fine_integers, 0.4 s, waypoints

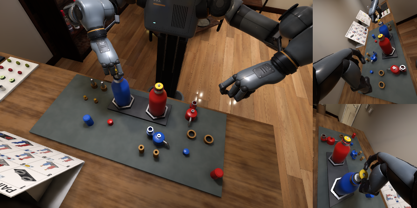R 521 -122 244, 0 0 -100, 72 69 0, 13, tips 17 25 108, 26 65 109, 6 45 65, -13 42 58. L 538 319 308, 0 0 -100, -51 86 0, 26, tips 17 -17 108, 27 -76 109, 6 -44 75, -13 -40 66. Base. Camera 910 147 704, -54 -13 -83, -28 96 4
52055,-12249,24424,12300,28874,40,1309,1707,2546,10787,2562,6524,10910,560,4486,6501,-1342,4171,5815,53847,31874,30813,8306,-30262,40,2641,1683,-1695,10790,2662,-7585,10922,560,-4387,7485,-1311,-4023,6629,0,0,0

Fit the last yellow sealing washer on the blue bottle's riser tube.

51481,-12098,24069,12178,28942,34,0,1731,2784,10647,2515,6103,10742,560,4436,6568,-1329,4126,5837,53869,31892,30788,8308,-30263,35,2633,1690,-1688,10790,2679,-7602,10916,560,-4390,7415,-1315,-4022,6639,4,0,4
